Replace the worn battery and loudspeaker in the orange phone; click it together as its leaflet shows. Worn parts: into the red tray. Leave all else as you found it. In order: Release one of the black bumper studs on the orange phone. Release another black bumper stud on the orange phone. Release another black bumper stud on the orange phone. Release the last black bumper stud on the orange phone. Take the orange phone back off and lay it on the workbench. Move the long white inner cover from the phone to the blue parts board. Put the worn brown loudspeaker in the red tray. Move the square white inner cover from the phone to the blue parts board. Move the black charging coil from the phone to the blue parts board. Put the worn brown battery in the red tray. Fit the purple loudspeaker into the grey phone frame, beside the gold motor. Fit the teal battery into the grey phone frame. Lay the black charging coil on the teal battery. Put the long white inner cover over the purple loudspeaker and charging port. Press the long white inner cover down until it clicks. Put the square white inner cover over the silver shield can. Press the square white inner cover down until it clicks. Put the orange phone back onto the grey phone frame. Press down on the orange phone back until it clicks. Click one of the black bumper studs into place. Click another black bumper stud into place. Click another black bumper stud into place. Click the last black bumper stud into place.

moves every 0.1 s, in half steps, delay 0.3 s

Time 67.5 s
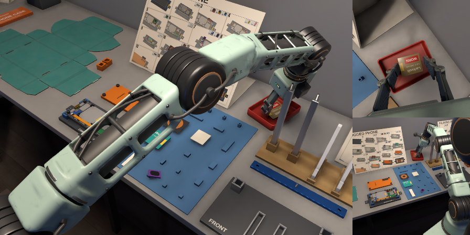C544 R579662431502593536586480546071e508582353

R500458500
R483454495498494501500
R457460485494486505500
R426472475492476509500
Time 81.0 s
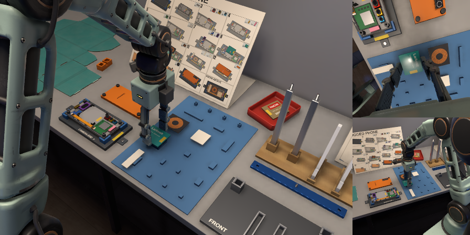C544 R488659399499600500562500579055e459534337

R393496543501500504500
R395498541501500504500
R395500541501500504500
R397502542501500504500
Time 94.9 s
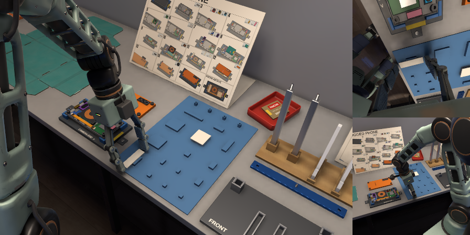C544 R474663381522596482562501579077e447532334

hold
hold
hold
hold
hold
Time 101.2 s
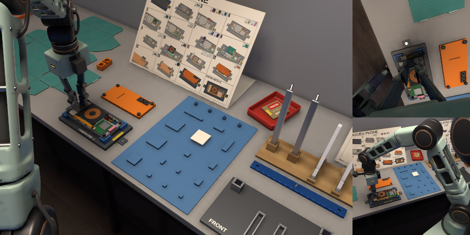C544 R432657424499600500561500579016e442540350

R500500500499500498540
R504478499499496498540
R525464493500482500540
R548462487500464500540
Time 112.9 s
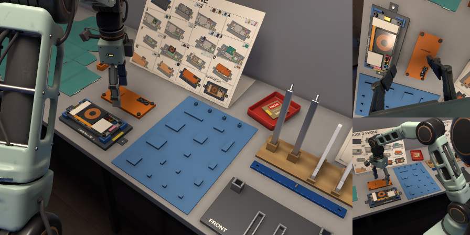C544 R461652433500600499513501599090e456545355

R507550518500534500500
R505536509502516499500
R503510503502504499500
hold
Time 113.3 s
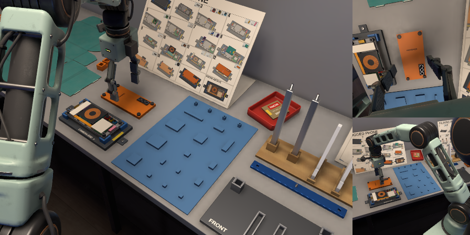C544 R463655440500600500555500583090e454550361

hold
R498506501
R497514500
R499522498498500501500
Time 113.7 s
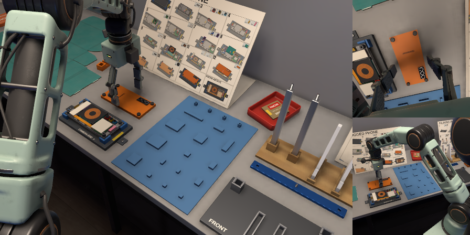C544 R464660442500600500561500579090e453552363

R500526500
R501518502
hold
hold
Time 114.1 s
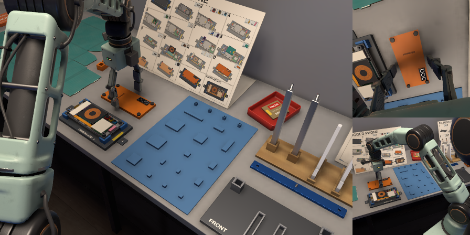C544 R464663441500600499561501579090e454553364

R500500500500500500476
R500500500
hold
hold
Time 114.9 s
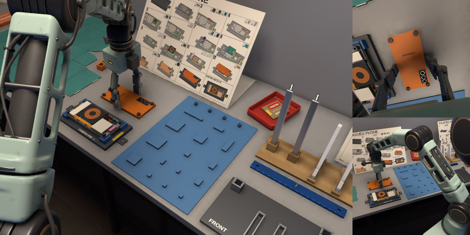C544 R464665442500600499561501579077e454554365

R499468498
R491448489
R481436477
R462448453497500500500
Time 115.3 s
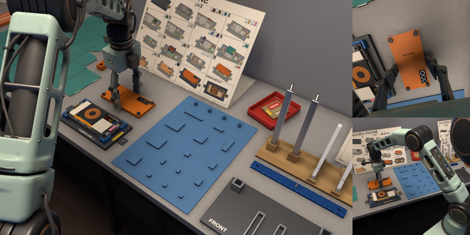C544 R464664442500600499561501579077e454554365

R445468431496500501500
R437486422494500502500
R436498421494500502500
R446510433494500502500
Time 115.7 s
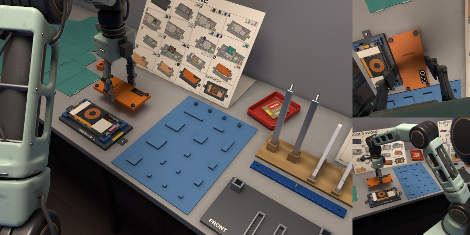C544 R459652436500600499561501579077e451546357

R459514449
R477510472496500501500
R492502491
R500500500
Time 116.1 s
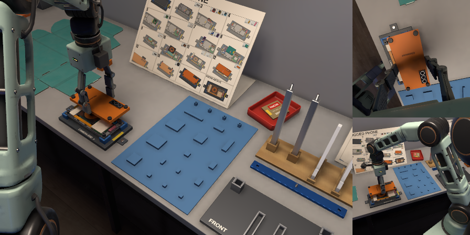C544 R446651420499600496561504579077e445538346

hold
hold
hold
R500510500
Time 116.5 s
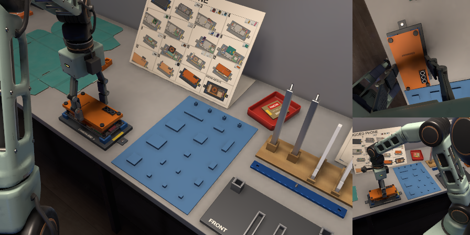C544 R443652416498600494561505579077e444537345

R500520500
R500518500
R500508500
R502502499
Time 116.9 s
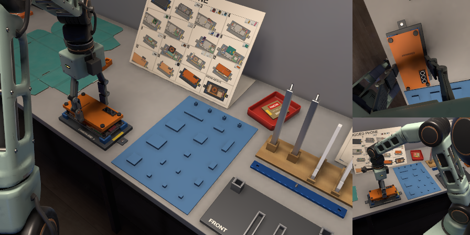C544 R443654416498600494561505579077e444537345

R503502497501500502500
R503502497
R502502499501500502500
R499502498
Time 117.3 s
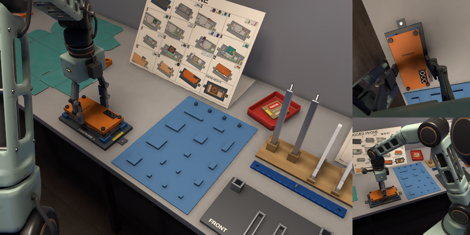C544 R443656416498600495561505579077e444538346

R496500495
R497502497504500499500
R497504497507500497500
R499506498
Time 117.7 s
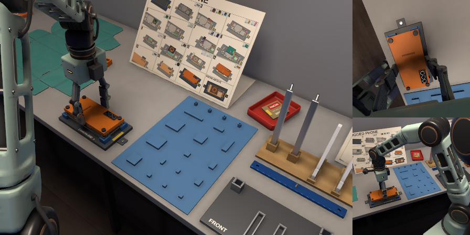C544 R443656415497600495561505579077e445537346

R500508500
hold
R500502500500500500500
hold
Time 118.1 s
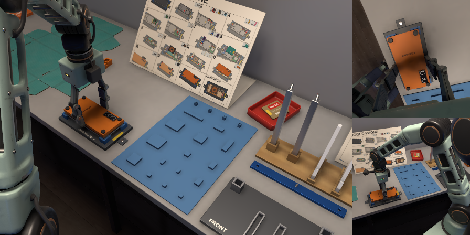C544 R443657415499600499562501579077e444536344

hold
R500502500500500500510
R500502500500500500509
hold
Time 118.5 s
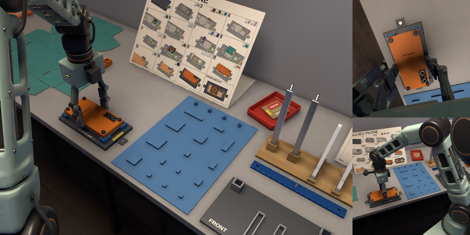C544 R443658415500600499562501579077e444537345

R500498500501500502500
R500492500
R500480500
R500478500
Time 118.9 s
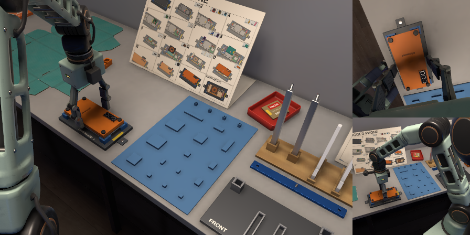C544 R443658415500600499562501579086e444537345

R500488500
hold
hold
hold
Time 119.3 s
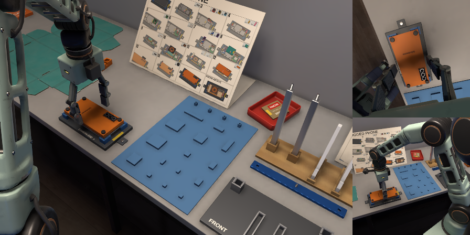C544 R443654415499600499562501579086e444536343

R500500500500500500460
R500500500500500500460
R500500500500500500460
R500500500500500500460
R500500500500500500460
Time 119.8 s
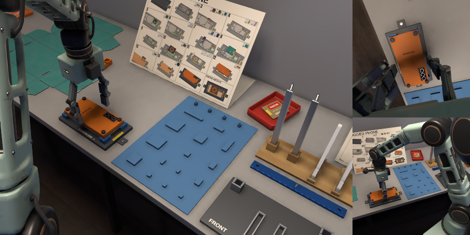C544 R443654415499600499562501579085e444536343

R500500500500500500460
R500500500500500500465
hold
hold
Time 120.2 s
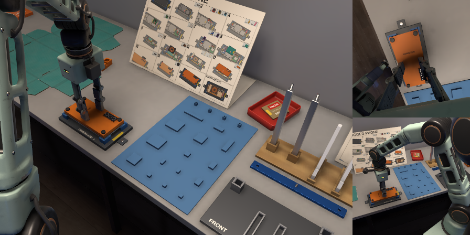C544 R443654415499600499562501579035e444536343

hold
R500502500
R500504500e507502502
R500514500
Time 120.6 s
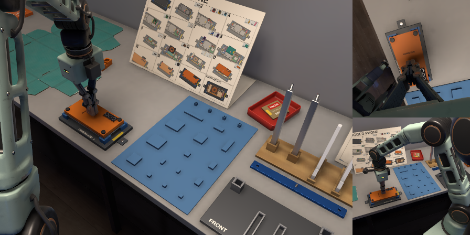C544 R443654415499600499562501579000e444536343

R501530502
R500530500
R500524500
R493510501
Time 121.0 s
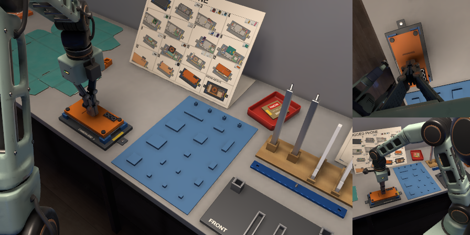C544 R443656415499600499562501579000e445536343

R483482504
R455468511
R427476518
R419496521
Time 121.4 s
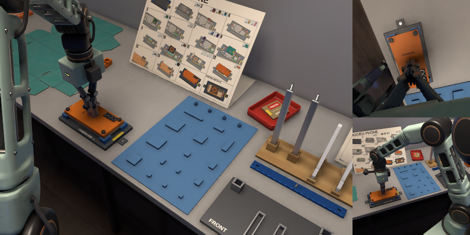C544 R443657415500600499562501579000e445537344

R428510519
R455520511
R481530505
R496526501
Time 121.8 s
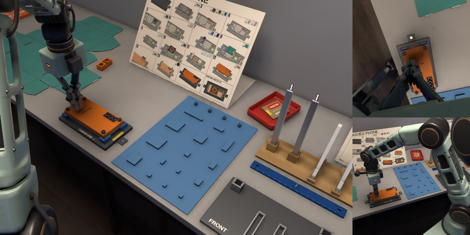C544 R429653419500600499561501579000e440537345

hold
R507508512
R524486532
R542480556
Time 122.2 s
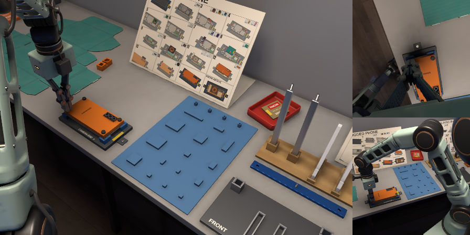C544 R424655421500600500562500579000e437539348

R548494559
R536516545
R518530522
R504526505
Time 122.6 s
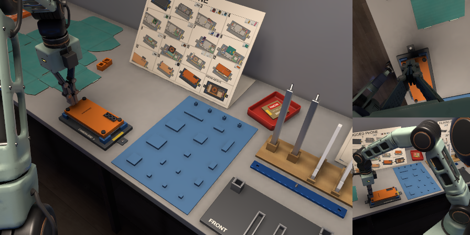C544 R428653427500600499562501579000e439541351

R501522502
R512508493
R531486481
R557476459
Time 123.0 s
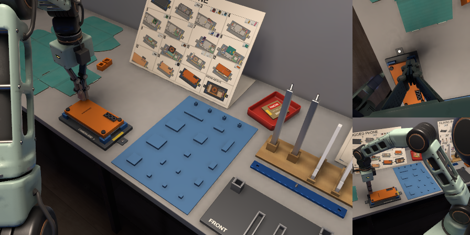C544 R433655433499600499561501579000e441545356

R574478443
R585494434
R587500435e535472454
R580504440499500498500
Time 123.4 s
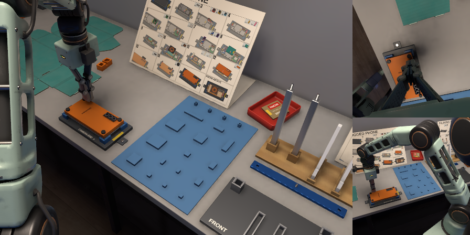C544 R439653428499600499562501579000e443541352

R568510448
R546520465
R521530485
R505528496
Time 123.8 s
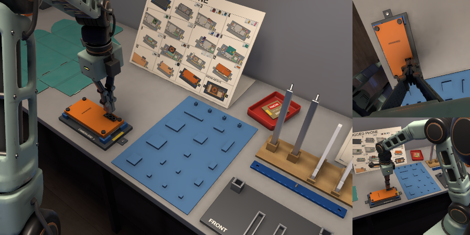C544 R457652414499600500562501579000e450535341

hold
R490508488
R475486469
R455478447
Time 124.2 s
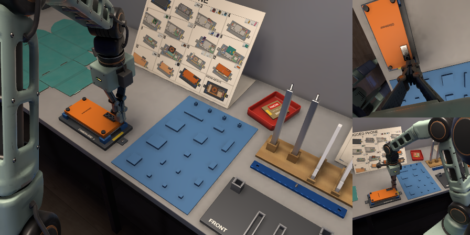C544 R463655409500600500561500579000e451534340

R449490443
R462516456
R482530481
R495526497
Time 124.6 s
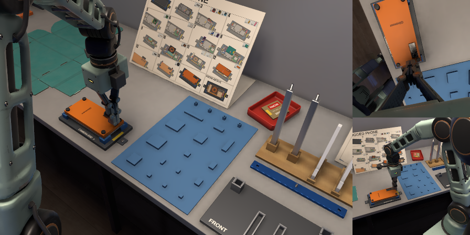C544 R458653403500600500561500579000e449531333

R499520498
hold
hold
R494474499498500501540
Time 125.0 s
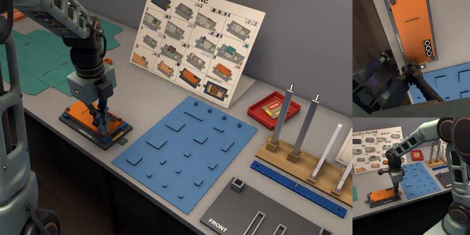C544 R453655398500600500562500579000e447530330

R489430499498500501540
R478396502500500500540
R468390502500500500540
R464406503498500501538
R466426502
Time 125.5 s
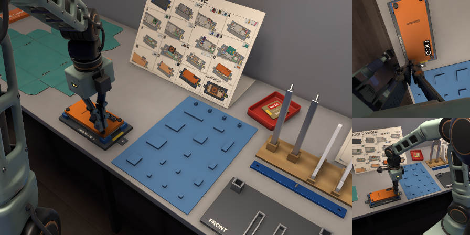C544 R452649398500600499562501579009e446529326

R478460502
R491486502
hold
hold
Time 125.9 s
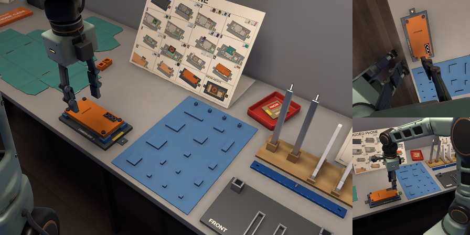C544 R445628398500600500561501579060e444526317

hold
hold
hold
hold
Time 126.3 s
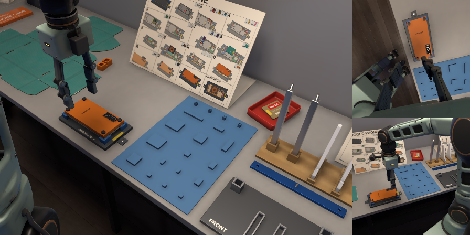C544 R444626398500600499561501579060e444526316

hold
hold
hold
hold
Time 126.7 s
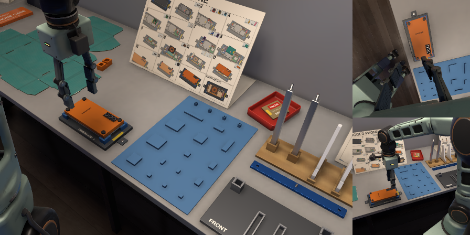C544 R444626398499600499561501579060e444526316

hold
hold
hold
hold
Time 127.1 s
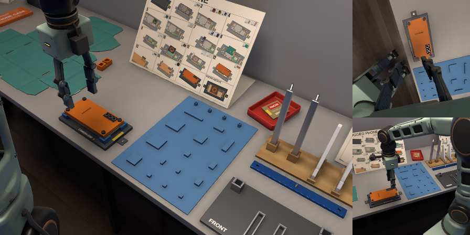C544 R444626398499600499561501579060e444526316

done
